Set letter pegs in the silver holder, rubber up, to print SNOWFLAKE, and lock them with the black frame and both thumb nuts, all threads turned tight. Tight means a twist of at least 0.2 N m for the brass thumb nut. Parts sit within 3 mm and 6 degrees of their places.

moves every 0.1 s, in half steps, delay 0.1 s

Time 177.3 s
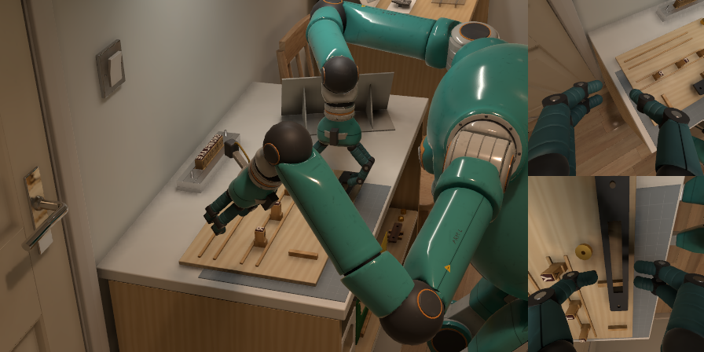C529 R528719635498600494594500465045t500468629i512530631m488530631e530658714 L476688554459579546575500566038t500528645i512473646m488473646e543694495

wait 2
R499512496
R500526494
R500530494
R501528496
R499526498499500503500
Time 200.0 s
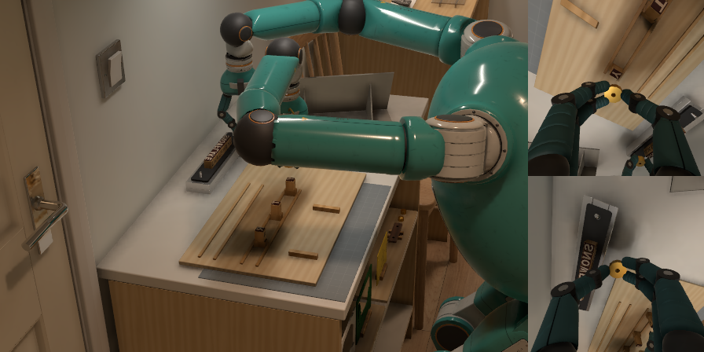C529 R476711693501600500600499501016t500483644i512516646m488516646e543661724 L497712649501600500405501470014t500515644i512483646m488484646e490661575

R466510560501510502500e494496492 L403500518500426500500t500486494i500513495m500512495
R477518537501508502500t500513495m500489496e497502495 L403500518499426503500i500512495
R491520513501504502500t500512495i500490496m500490496 L401500519499426503500t500487495m500511496
R499516503t500511496m500491497 L401500519501426502500i500511496
Ri500491497 L403500518501428502500m500510496
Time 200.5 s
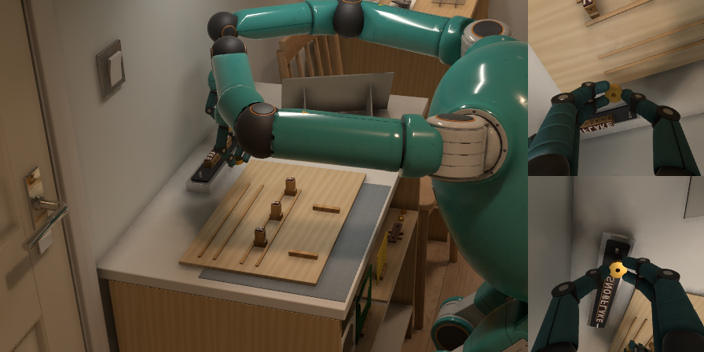C529 R471715702500600500600500495015t500484645i512516646m488516646e542662723 L469713654501600499448500415015t500516644i512484646m488484646e491661583

Rt500511496 L409500518501428502500
L420500517501428502500t500487495i500510497
Rt500510496i500492497m500492497 L442504513501442502500m500509497
L467510509501460502500t500488495
L485508505499478503500i500510496
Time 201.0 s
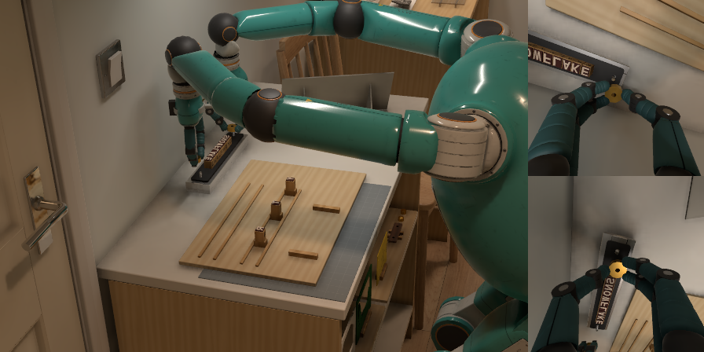C529 R471716702500600500600500495016t500483645i512516646m488516646e542662723 L452713657501600500500500400015t500516644i512483646m488484646e494661595

hold
L500498500501500502500t500489495i500509496m500508497
Li500509497
L500500500
R500500500500502500500 Lm500509497
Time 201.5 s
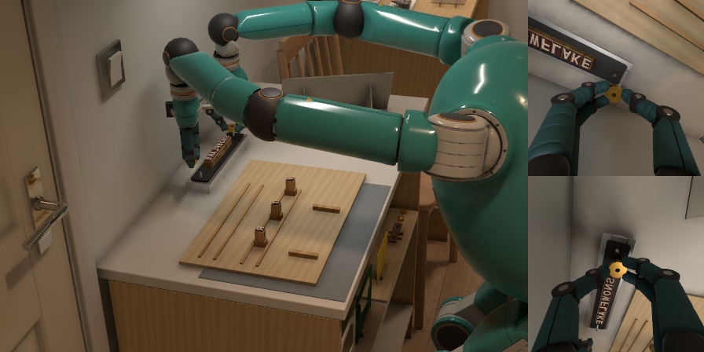C529 R471715702500600500600500495016t500483645i512516646m488516646e542662723 L450714657500600500506500400015t500516644i512483646m488484646e495661597

hold
Lt500488495i500510496
hold
L502508499
L502514499
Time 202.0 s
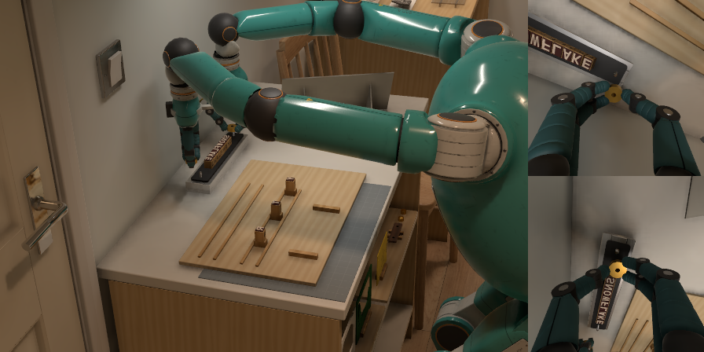C529 R471715702500600500600500495016t500483645i512516646m488516646e542662723 L451715657500600500506500400015t500516644i512483646m488484646e495662597

L502516499
L502514499
L500510500
L500502500
hold
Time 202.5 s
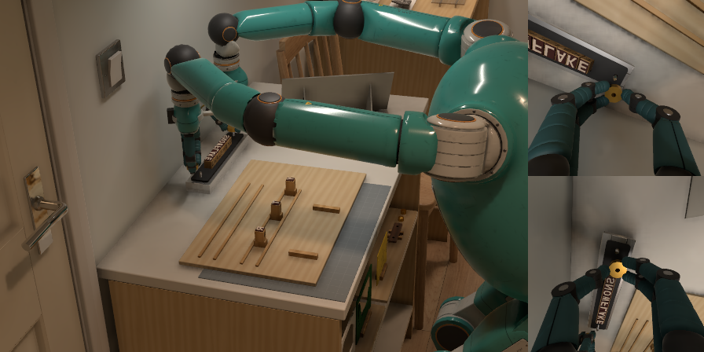C529 R471716702500600500600500495016t500483645i512516646m488516646e542662723 L451718657500600500506500400015t500516644i512483646m488484646e494663596

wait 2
R499500503 L503500501
R501500506 L507500501
R502502508 L511502499
R501502511 L511500499
R501502511 L511500499
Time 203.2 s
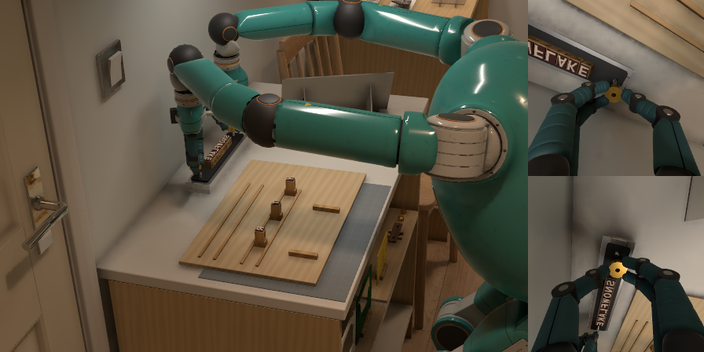C529 R471716704500600500600500495016t500483645i512516646m488516646e543662724 L453718657500600500506500400015t500516644i512483646m488484646e494663594

R501502511 L511500499
R500502509 L509502500
R500500509 L507506501
R502502508 L504508500
R501506506 L502510499
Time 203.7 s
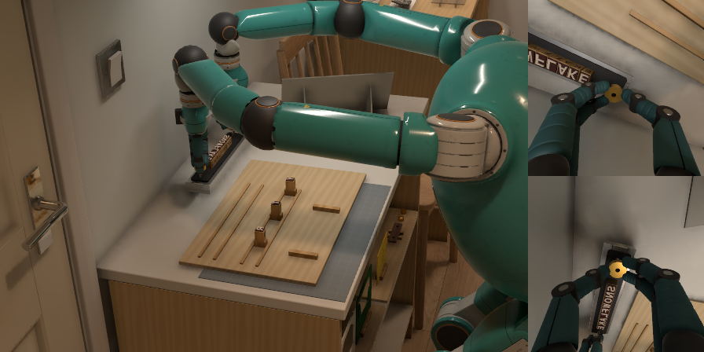C529 R471716706500600500600500495016t500483645i512516646m488516646e543663725 L455719657500600500506500400015t500516644i512483646m488484646e493664593

R502510504 L500510500
R500510500 L500510500
R500510500 L500510500
R500510500 L500510500
R500510500 L500508500
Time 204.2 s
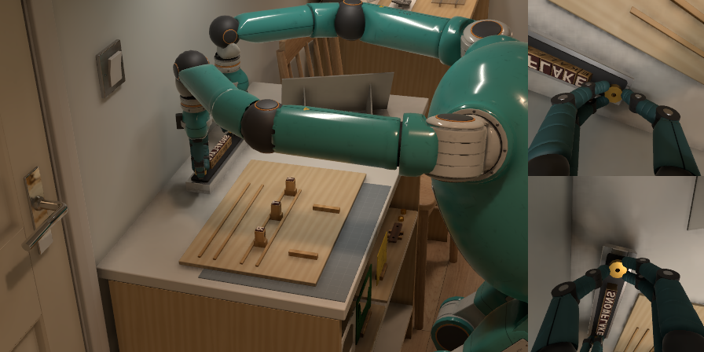C529 R471719707500600500600500494016t500483645i512516646m488516646e543664725 L455721657500600500506500400015t500516644i512483646m488484646e493665593

R500510500
R500500500 L500500500i500510496m500510496
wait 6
R499500498 Lt500486494i500511496m500511496
R499504498
hold
hold
R500500500 L500500500
hold
hold
hold
hold
hold
R500500500500546500500 L497500499500546500500
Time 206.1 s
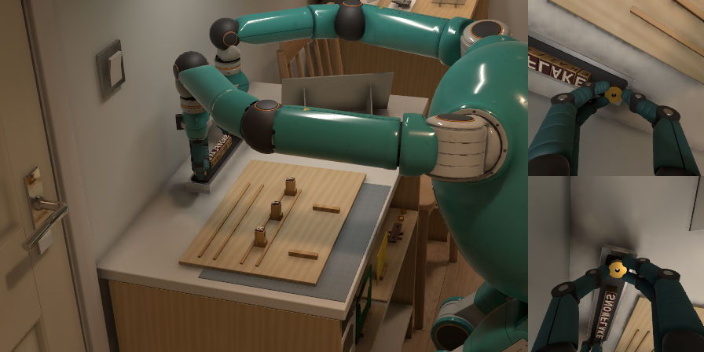C529 R471720707500600500600500495016t500483645i512516646m488516646e543664725 L455721657500600500506500400015t500516644i512484645m488484645e493665593

R500500500500592500500 L497500499500594500500
R501500502500610500500 L496500500500612500500
R501500502501612502500t500511495i500491497e498496501 L496500502500612500500
R501500502503612501500 L496500502500612500500
R503500501503610501500 L496500502501612502500
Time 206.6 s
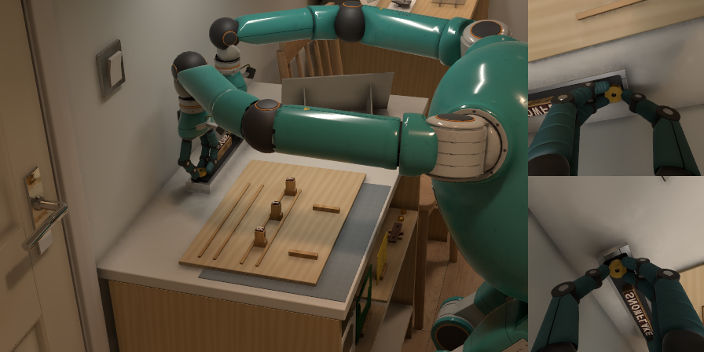C529 R471720707500600500560500420016t500483645i512516646m488516646e543665725 L454721657500600500427500431015t500516644i512484645m488484645e494665594

R503500501501610502500t500512495 L496500502501612502500
R503500501501612502500t500513495e502496504 L497500503500614500500
R503500501500612500500 L499500503500614500500
R502500499500612500500 L499500503501612502500
R504500498503612501500e501496502 L499500503501612502500
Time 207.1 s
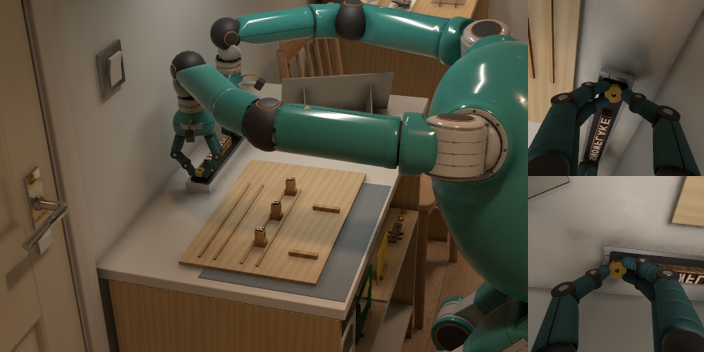C529 R472720707500600499461500408015t500483645i512516646m488516646e544665726 L454721658501600500405500530015t500515644i512484645m488484645e494665595

R504500498503612501500t500509496i500493497m500494498 L502500504501612502500t500490496i500508497m500508497
R501500497501610502500t500503499i500498499m500498499 L503500503500612500500t500497499i500503499m500503499
R501498497501604502500t500499500i500501500m500501500 L503498503500606500500t500501500i500499500m500499500
R502492499500566500500t500498500i500502500m500502500e500490500 L501492502500566500500t500502500i500498500m500498500
R500488500500514500500t500497500i500503500m500502500 L500486500500516500500t500502500i500498500m500497500
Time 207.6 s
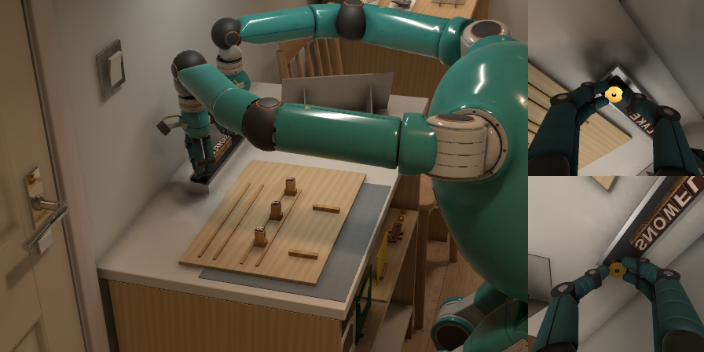C529 R472720707500600500402500481018t500482645i512516646m488518646e544664726 L454721658500600500473500596018t500517645i512481646m488483646e494665595

R499490503500454500500 L500488500500456500500
R499496503499408498500i500502500m500501500 L497496499500408500500t500502500
R499500503499388498500t500499500i500502500m500502500 L497502497500386500500t500503500
R498502501499384498500t500498501i500502501e502498499 L498502496500382500500t500503501i500499501m500499501
R498500501499382498500m500502501 L500500496500384500500
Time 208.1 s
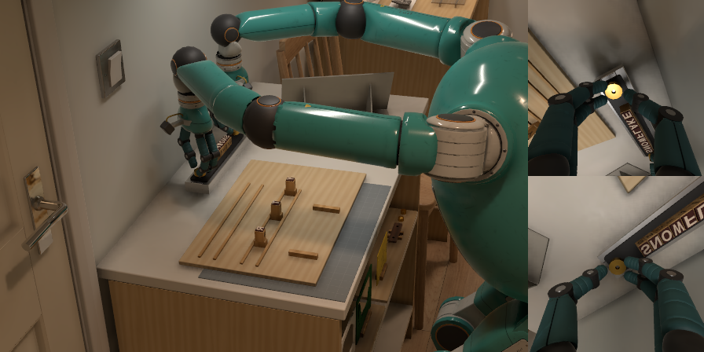C529 R472718707500600500433500426024t500479645i512520646m488520646e544663726 L454720658500600500421500561023t500520645i512480646m488480646e494664595

R496498500497382499500 L498500496500384500500i500499501m500499501
R497502499497384499500i500501500 L498502496499384498500t500501500i500499500m500499500
R497502499499384498500e501500497 L501500497499384498500
R497500499500384500500 L504500498500382500500
R497498499500384500500 L503500497500382500500
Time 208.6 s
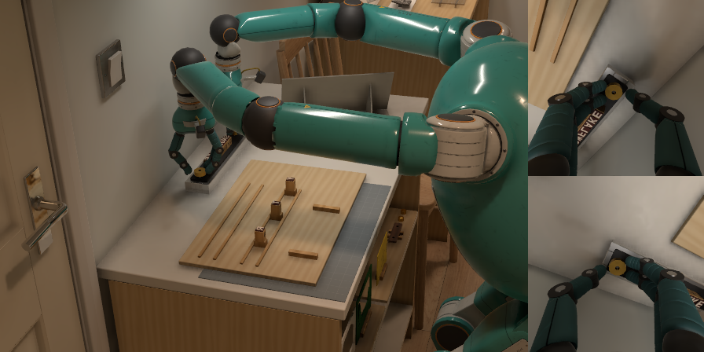C529 R471718707500600500536500407027t500478646i512521647m488521647e543664725 L454719657500600500410500457027t500522645i512479646m488479646e493664594

R499500498499382498500 L503500497500384500500
R499500498499382498500e499496498 L504500498500384500500
R499502498499384498500 L504502500500384500500
R499502498499392498500t500505500i500496500m500495500 L503504501502392499500t500496500i500504500m500504500
R499508498499432498500t500506500i500495500m500494500 L501508502502432499500t500495500i500505500
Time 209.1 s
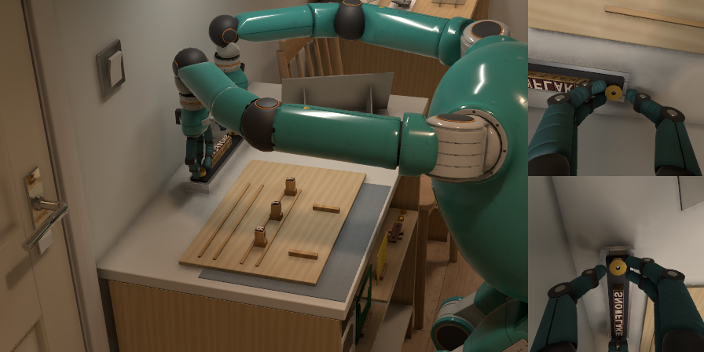C529 R471718707501600500599499489027t500478646i512522646m488521647e543664725 L455720657499600500497500400027t500522645i512479646m488479646e493665593

R500510500498476501500 L500510500499476498500m500504500
R500508500t500502499i500499500m500498499 Lt500498499i500501499m500502499
R500504500500508500500t500505498i500496499m500496498 L502502499500508500500t500493497i500505498m500506498
R500502500502550499500i500496498 L499502498500548500500t500488494i500509496m500511496
R498500501503594501500t500505498m500495498e502494499 L497500499500592500500t500485493i500512496m500513495
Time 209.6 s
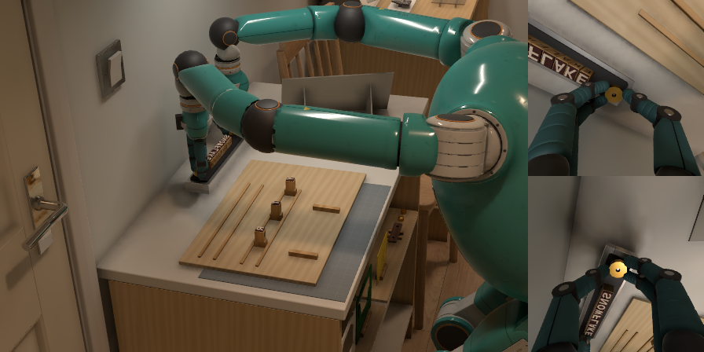C529 R471720707501600500600499502017t500483645i512518647m488517646e543665725 L455721657500600500510500401017t500516644i512483646m488481646e493665593

R501500502501612502500m500496499 L498500501500614500500t500488495i500510497m500512496
R501500502501616502500t500506497i500495498m500495498 L498500501500618500500t500489496i500508497
R501500502501618502500t500509497i500493498m500493498e498498501 L496500502500616500500t500487495i500510497m500512496
R501500502501616502500t500511495i500492497m500491497 L496500502501616502500t500485493i500511496m500514495
R502500499501616502500t500513495i500490497m500490497 L499500503501618502500t500484493
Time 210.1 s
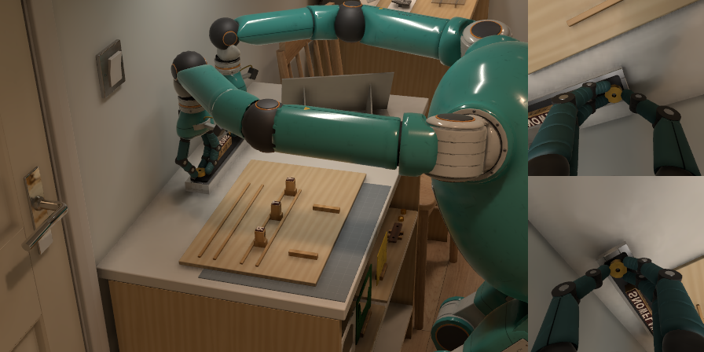C529 R471720707500600500551500414016t500484645i512518646m488516646e544665726 L454721657500600500418500442015t500516644i512485645m488483646e493665594

R502500499503618501500e500496500 L499500503500618500500t500485493
R502500499502618499500 L500498504500616500500m500513496
R502498499501616502500 L500498504501616502500
R502500499501616502500 L500500504501616502500
R501500497501616502500t500512495i500492497m500492497e501496502 L502500504500618500500t500486494i500510496m500512495
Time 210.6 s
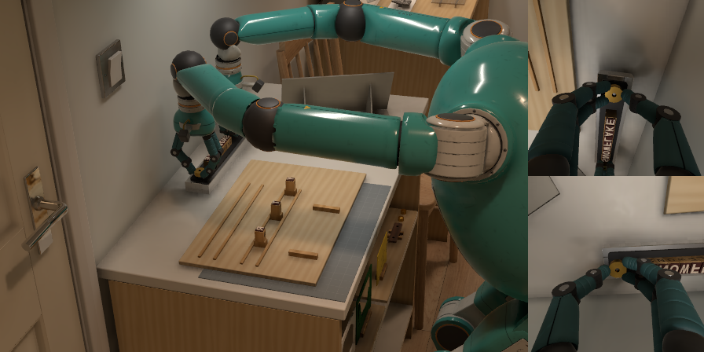C529 R472720707500600500446500416015t500484645i512517646m488515646e544665726 L454721658500600500412500547015t500516644i512485645m488483646e494665595

R501500497501618502500t500511496i500493498m500493498 L502500504500618500500
R501498497501610502500 L503500503500608500500
R501500497500568500500 L503498503501568502500
R499500498500524500500t500509496i500495498m500494498
Rt500507498i500496499m500496499
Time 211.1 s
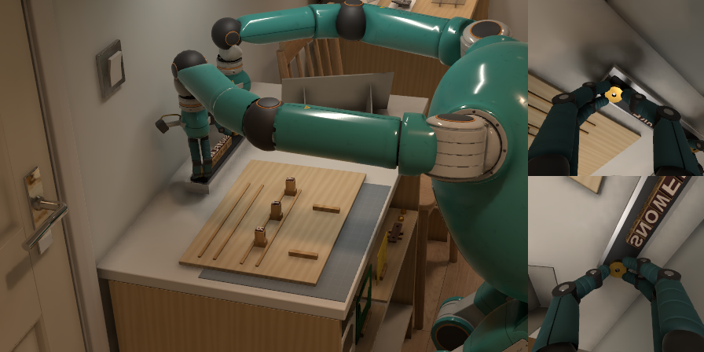C529 R472720707500600500401500485016t500483645i512517646m488515646e544665727 L454721658500600500477500597015t500516644i512485645m488483646e494665595

Rt500508497i500495499m500495498
Rt500507498i500496499m500496499 Lt500490496i500508497m500509497
Rt500503499i500499499m500499499 Lt500497499i500503499m500503499
Rt500499500i500501500m500501500 Lt500501500i500499500m500499500
Rt500498500i500502500m500502500 L501500502t500502500i500498500m500498500
Rt500497500i500503500m500503500 Lt500502500i500498500
Ri500503500m500503500
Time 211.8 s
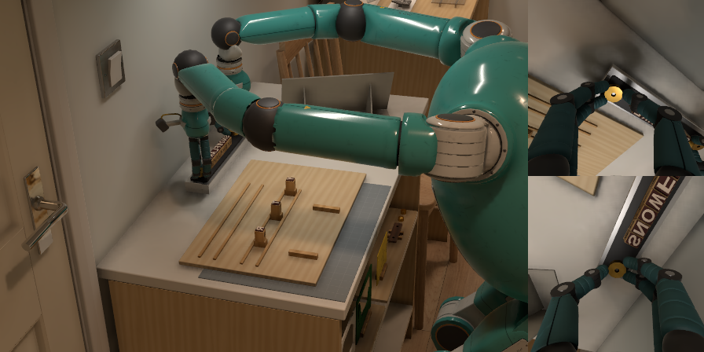C529 R472720707500600500401500486023t500480646i512520646m488519646e544665726 L454721659500600500477500597021t500518644i512481646m488480646e494665595

Ri500501500 L500500500
R501500502t500499500m500502500
Rt500498500i500501500m500502500
R501494502 L500494500
R500488500500492500500i500501501 L500488500499492498500i500501499
R500490500500450500500e500490500 L499490498500452500500
R499498503499408498500e502492499 L497498499500408500500
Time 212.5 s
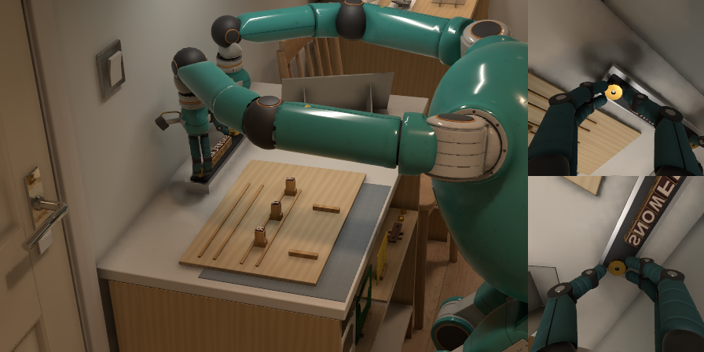C529 R472718707500600500405500470027t500477646i512521647m488521646e544664726 L454720659500600500462500593021t500519644i512482645m488480646e494664595

R499500503499388498500 L497500497500388500500t500502500i500498501
R496500502499384498500 L498500496500384500500m500499500
R498502501499384498500 L498500496500384500500t500503501i500497501
R498500501499384498500e496498495 L498500496499384498500m500499501
R497500499499382498500 L500500496499382498500t500502501
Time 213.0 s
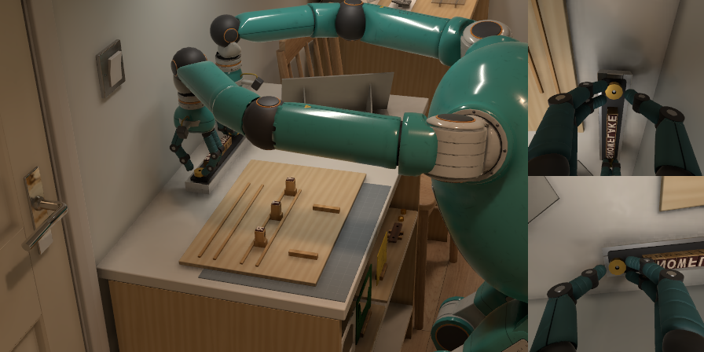C529 R472718707500600500481500402027t500477646i512521647m488521646e544664726 L454719658500600500401500511025t500521645i512480646m488479646e494664595

R497500499497382499500 L503500497500384500500
R497502499499384498500 L503502497500384500500
R497498499500384500500e497496497 L501500497500384500500
R499500498499384498500 L502500499500384500500
R499500498497384499500 L504500498500382500500
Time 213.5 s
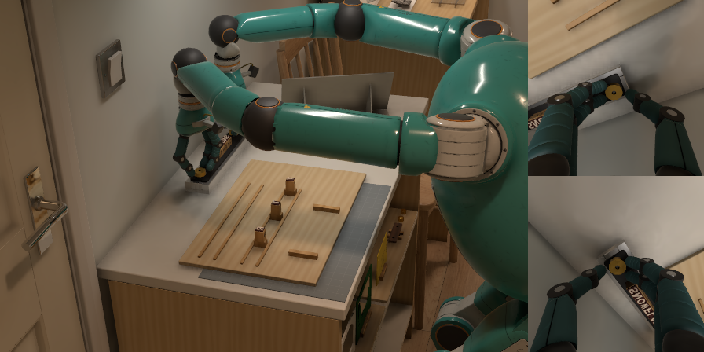C529 R471718707501600500579500439027t500477646i512521647m488521646e543664725 L454719657500600500445500416026t500522645i512479646m488479647e493664593

R499502498497382499500 L504502498500382500500
R499504498500390500500t500504500i500495500m500496500e501498502 L503504501500392500500t500496500i500503501m500505500
R499508498500432500500t500505500i500494500 L503508501502434499500t500495500i500504501
R500508500t500505500i500498500m500496500 L502510499502476499500t500495500i500504500m500505500
Rt500502499i500497499m500499500 Lt500499499i500501499m500503499
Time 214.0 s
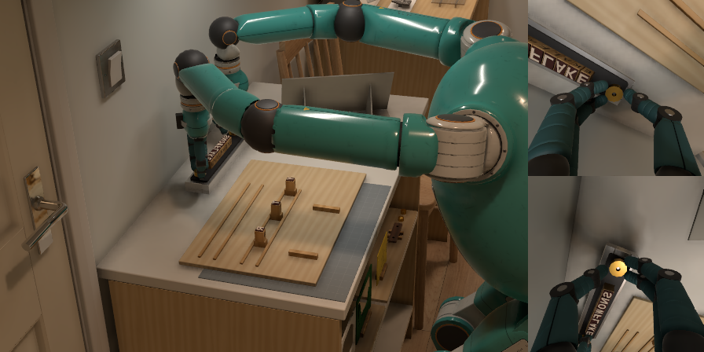C529 R471720707500600500600500509020t500482646i512519647m488518646e543665725 L455721657500600501517501401019t500518645i512482647m488481647e493665592

R500504500500508500500t500506497i500493497m500496498 L499504498499508498500t500495497i500504498m500507497
R500502500500548500500 L497502499498550501500t500491496i500507497m500510496
R498500501501592502500t500507497i500492497m500494498 L497500499498592501500t500489496i500509497m500512496
R498500501501612502500t500509497i500491497m500493498e500496500 L497500499500612500500t500485494i500511496m500514495
R501500502501616502500t500511496i500490497m500492498 L496500500500616500500t500487494i500510496
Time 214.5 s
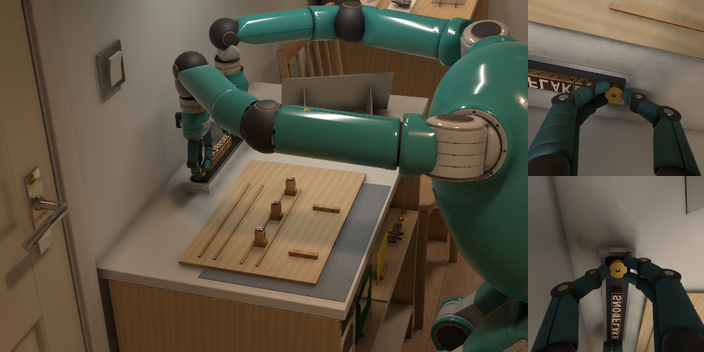C529 R471720707500600500589500454017t500484644i512517646m488516645e543665725 L454721657500600500461500408016t500516644i512484645m488482646e493665593

R501500502501618502500t500513495i500488496m500491497 L496500502500618500500t500486494i500510496m500514495
R501500502501618502500t500514493i500487495m500490496 L497500503500618500500
R501500502502616499500e502496499 L497498503500616500500
R502500499502616499500t500515494i500486496m500489497 L499498503501616502500t500487494
R502498499501618502500 L500500504501616502500
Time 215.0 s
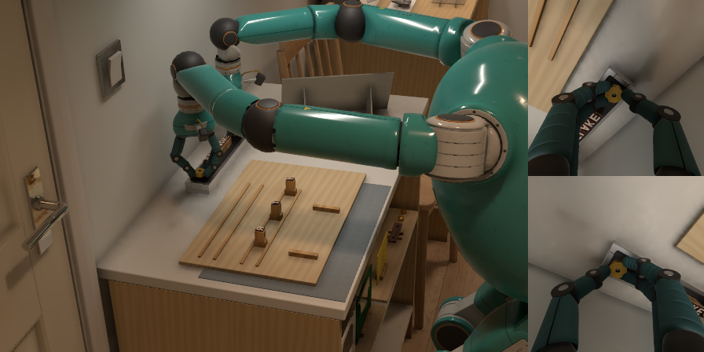C529 R472720707501600500499500400015t500484644i512517646m488516645e543665726 L454721657500600500400500494015t500516644i512485645m488482646e494665594

R502498499501618502500 L500500504500618500500
R502500499503616501500e500494500 L500498504500618500500
R502500499503616501500t500511496i500491497m500493498 L502498504500616500500t500490496i500507498m500510497
R502500499501618502500t500504499i500497499m500498499 L503498505501616502500t500497499i500502499m500503499
R502500499501610502500t500499500i500501500m500501500 L504498505501610502500t500501500i500499500m500499500
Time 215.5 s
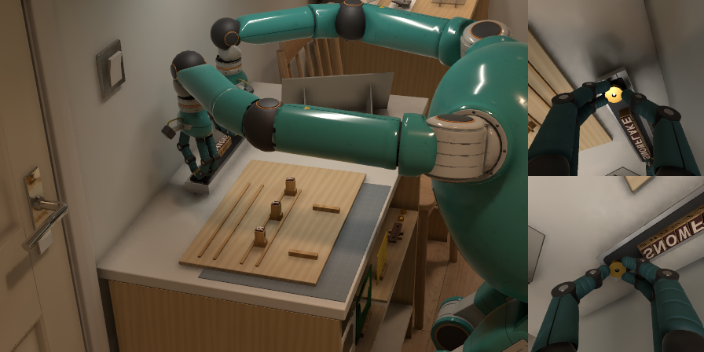C529 R472720707500600500410500457016t500483645i512516647m488515646e544665726 L454721658500600500449500586016t500516644i512484646m488482647e494665595

R502494499500568500500t500498500i500502500m500502500 L503494503500568500500t500502500i500498500m500498500
R502490499500516500500t500497500i500503500m500503500e497488497 L501488502500516500500t500502500m500498500
R500490500500454500500e499488498 L500490500500456500500
R499496503499406498500t500499500e502496499 L498496496500408500500
R499502503499388498500t500499500i500502500m500502500 L496504495499386498500t500502500i500499500
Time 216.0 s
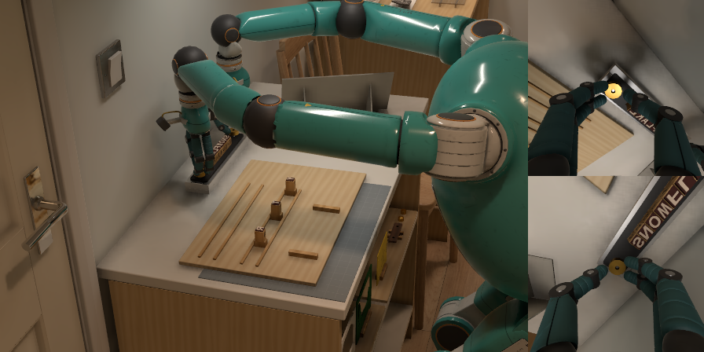C529 R472718707500600500413500451023t500479645i512520647m488519646e544663726 L454720658500600500445500583021t500519644i512482646m488479647e494664595

R496500502499384498500t500499500m500502500 L497500497500382500500t500503501i500498501
R498500501499384498500t500498500 L499498498500384500500t500503501i500497501
R498500501497384499500e499498498 L500500496500384500500
R497500499497382499500m500501500 L500502496500384500500
R497500499499382498500 L500502496500384500500t500501500
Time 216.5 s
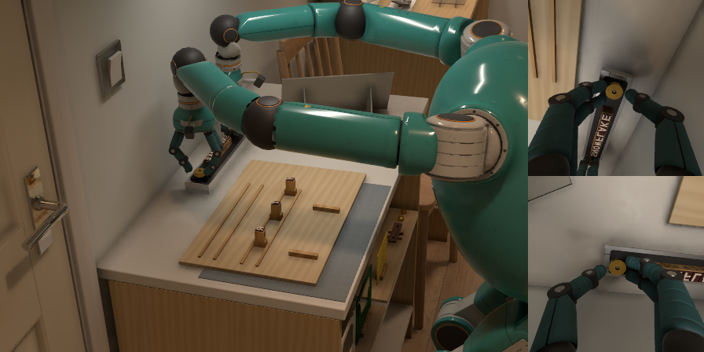C529 R471718707500600499504499400027t500478645i512521647m488521646e544664726 L454720658500600500401500489026t500522645i512479647m488479647e494664594

R497502499499384498500 L501502497500382500500
R497498499500384500500e500496500 L503498497502382499500
R499500498500384500500 L504498498502384499500
R499500498499384498500 L504500498499384498500
R499502498497384499500 L503502501499384498500
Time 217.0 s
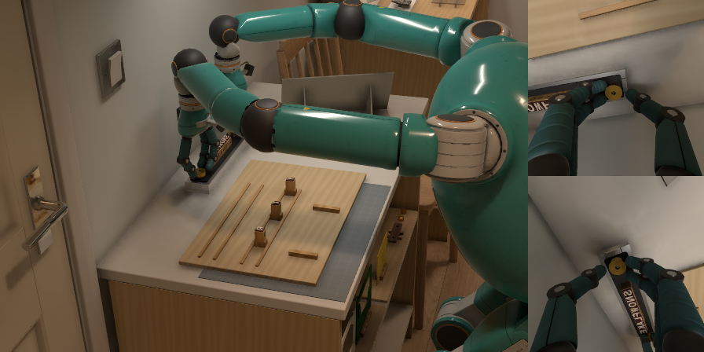C529 R471718707500600500591500458027t500477645i512521647m488521646e543664725 L454720657500600500465500406027t500522645i512479647m488479647e493665593

R499504498497390499500t500504500i500495500m500496500e500498500 L503506501500392500500t500496500i500504500m500504500
R499508498500432500500 L503508501500432500500i500505500m500505500
R499508498500476500500t500504500i500495500m500496500 L502508499500476500500t500496500i500505500m500505500
R500508500t500501500i500497499m500499500 Li500501499m500502499
R498502501500508500500t500507497i500493497m500495498 L499504498500508500500t500493497i500505497m500506497
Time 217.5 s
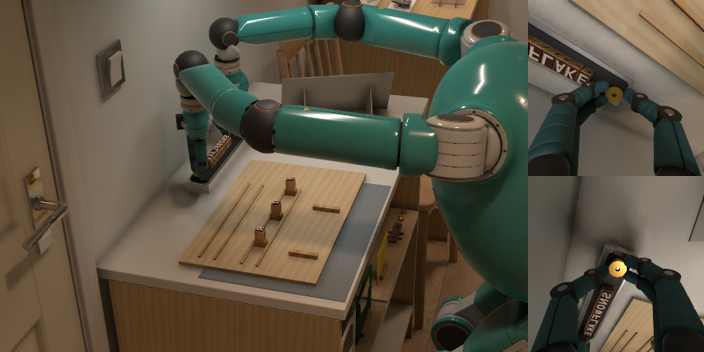C529 R471720707500600500600500509020t500481645i512519647m488518646e543665725 L455721657500600500517500401019t500518645i512483647m488481647e493665593

R498500501501550502500t500512495i500489496m500491497 L497502499500548500500t500488495i500509496m500511496
R498500501501594502500t500513495i500488496m500490497 L497502497500592500500t500490496m500510497
R501500502501612502500t500509497i500491497m500493498 L496500500500614500500i500507498
R501500502503616501500t500509496i500490496m500493497e500496500 L496500500500616500500t500489495i500509497m500511496
R501500502502618499500t500511495i500489496m500492497 L496500502500616500500t500487494i500510496m500512495
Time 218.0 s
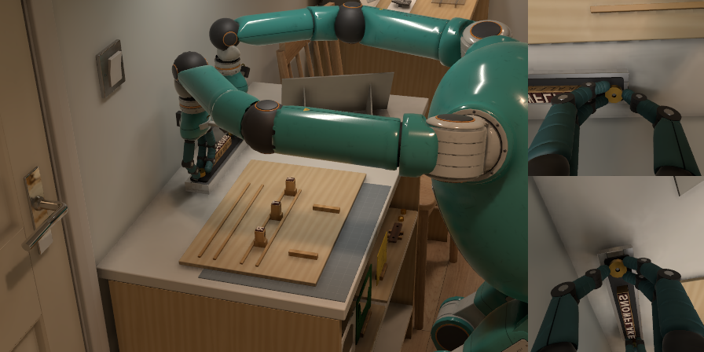C529 R471720707500600500576500435017t500483644i512517646m488516646e543665725 L454721657500600500441500419017t500517644i512484645m488482646e493665593

R501500502501618502500t500513495i500488496m500491497 L496500502500618500500t500485493i500512496m500514495
R503500501501616502500t500514494i500487496m500491497e504496505 L497500503501618502500
R503500501501616502500t500516493i500486495m500489496 L498500505501616502500t500483493i500513496m500516495
R502498499501616502500 L500500504500616500500i500512496
R502498499501616502500 L500500504500616500500
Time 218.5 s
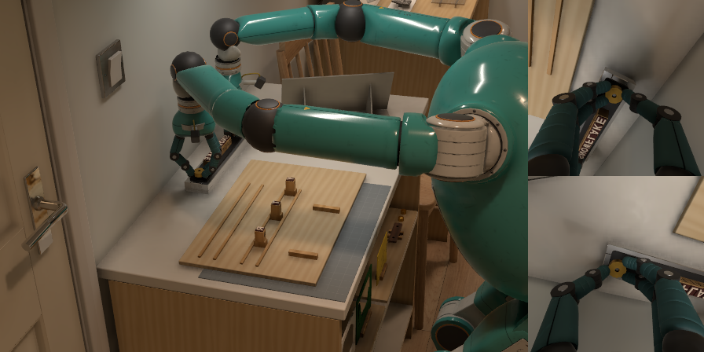C529 R472720707500600500487500401016t500483644i512517646m488515645e544665726 L453722657500600500400500505015t500516644i512485645m488483646e494665594

R502500499500618500500e500496500 L503500505501618502500t500484493i500510496m500514495
R502500499500618500500 L503500505501618502500
R501498497503616501500 L504500505500618500500t500486494i500509497m500513495
R503498497503608501500 L504500505500608500500i500508497
R501498497501568502500t500515494i500487496m500491497 L506500504500568500500t500487494m500512495
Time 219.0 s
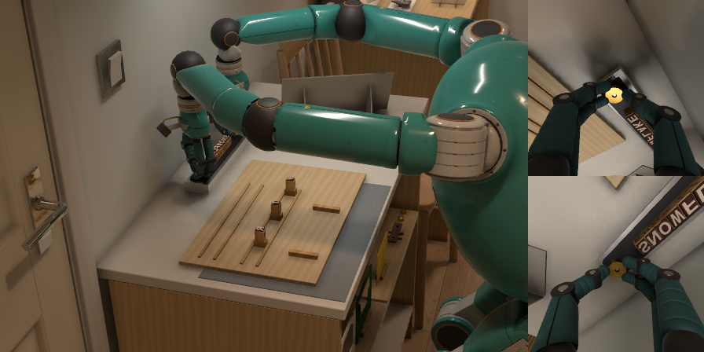C529 R472720707500600500403500475016t500483644i512517646m488515645e544665726 L453722658500600500467500594016t500517644i512485646m488483646e494665595

R501498497500524500500 Lt500487495m500512496
R499498498500504500500
R499500498 L503500501502500499500
Re500492500
Rt500514494i500489496m500492497 L503500503500500500500
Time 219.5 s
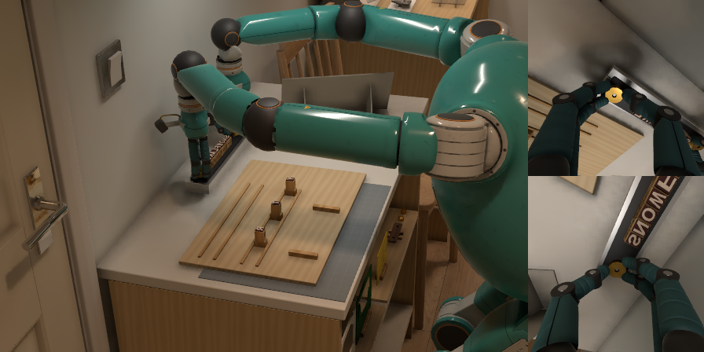C529 R472720707500600500401500486016t500483645i512516646m488515646e544665726 L454721658500600500477500597016t500517644i512485646m488483646e494665595

hold
Rt500508497i500493498m500496499 Lt500490496i500506498m500509497
Rt500503499i500498499m500499499 Lt500497499i500502499m500503499
Rt500499500i500501500m500501500 Lt500501500i500499500m500499500
Rt500498500i500502500m500502500 Lt500502500i500498500m500498500
Rt500498500i500503500m500503500 Lt500503500i500498500m500498500
Ri500502500m500502500 Lt500502500
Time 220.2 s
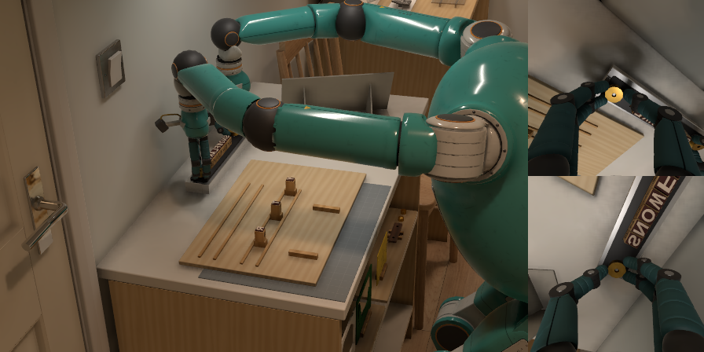C529 R472720707500600500401500485022t500480645i512519647m488518646e544664726 L454721658500600500478500597021t500519645i512481646m488480647e494665595

L500500500t500501500
hold
R501498502
R501494502 L500494500
R500488500500492500500i500501500m500501500 L500488500500492500500i500501499
R500492500499452498500t500499500m500502500 L497490499500452500500
R499498503499408498500i500501500m500502501 L497498497500408500500
